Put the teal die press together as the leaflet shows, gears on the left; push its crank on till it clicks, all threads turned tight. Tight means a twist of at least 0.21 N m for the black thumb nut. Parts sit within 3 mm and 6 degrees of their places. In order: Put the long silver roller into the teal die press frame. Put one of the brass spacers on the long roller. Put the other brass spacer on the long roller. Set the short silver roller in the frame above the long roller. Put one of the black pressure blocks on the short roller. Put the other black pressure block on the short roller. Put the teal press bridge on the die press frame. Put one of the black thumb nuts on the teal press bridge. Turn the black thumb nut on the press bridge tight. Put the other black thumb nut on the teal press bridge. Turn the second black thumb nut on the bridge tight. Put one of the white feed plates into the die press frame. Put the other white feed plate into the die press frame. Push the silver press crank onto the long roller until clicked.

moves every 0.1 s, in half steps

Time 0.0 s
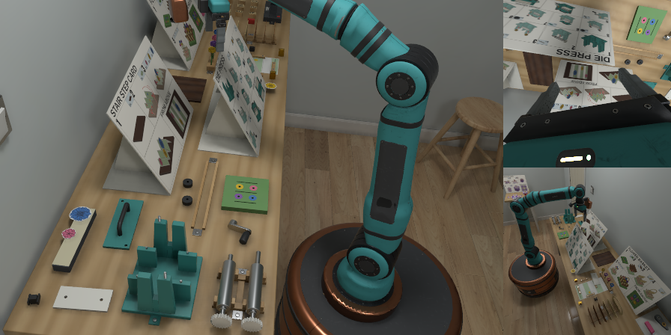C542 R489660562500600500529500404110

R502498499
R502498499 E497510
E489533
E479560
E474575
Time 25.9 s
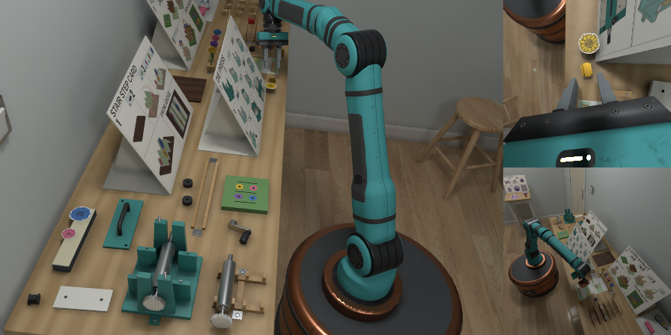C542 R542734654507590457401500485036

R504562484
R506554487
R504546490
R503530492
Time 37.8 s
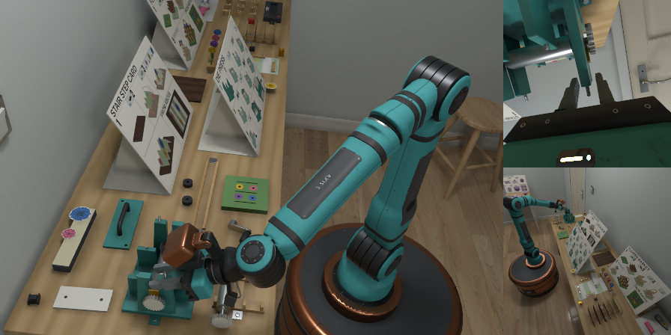C542 R466712401410541510489500401031

R532440575500512498500
R544462608500516498500
R551478624500518498500
R555490633499520496500
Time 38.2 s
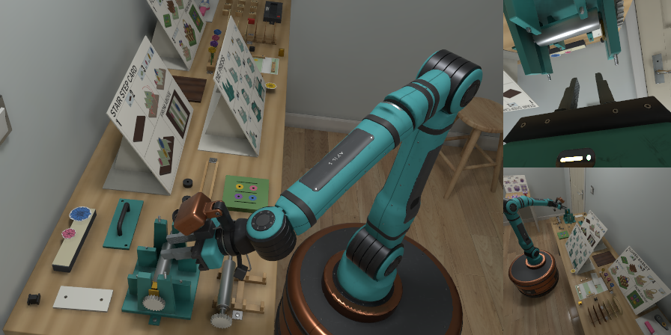C542 R472704417411543516482500402031

R557496634499522496503
R557498635499522496500
R558498636499522496500
R558496635499522496500
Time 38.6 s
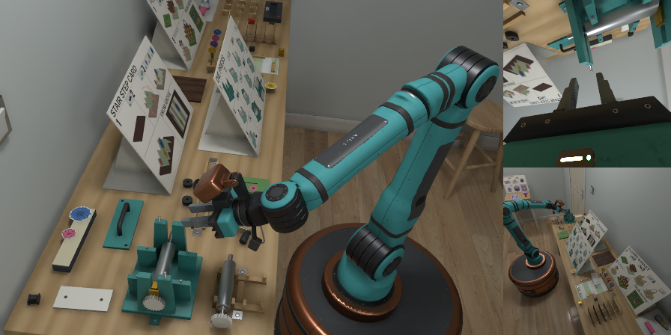C542 R481704439415545526470500405034

R558496635499522496503
R559496634501522496500
R560498636500522496500
R558498636500522496500
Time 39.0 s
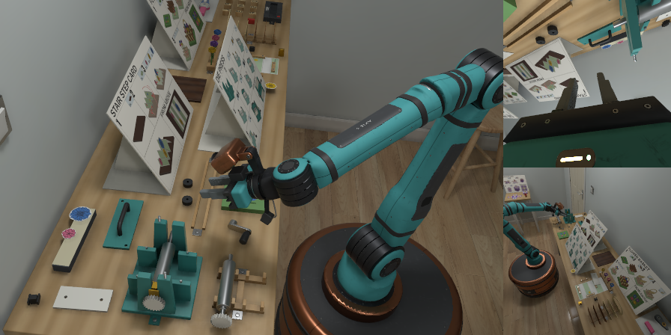C542 R491704462419547536459500409037

R559498636498522496504
R556498635498522496500
R555498636498522496500
R553500635498522497500
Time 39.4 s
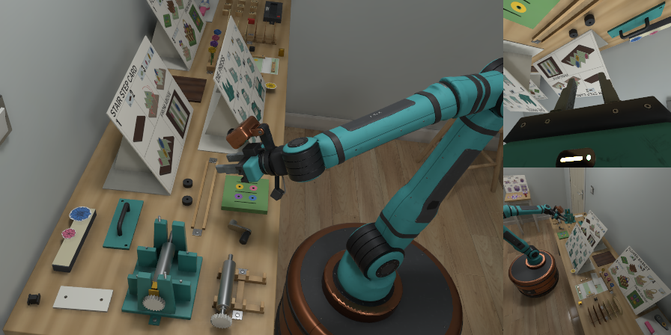C542 R500703485425549545448500414041

R552500637498522497500
R552500636498522497500
R551500637499522496503
R549502638499522496500
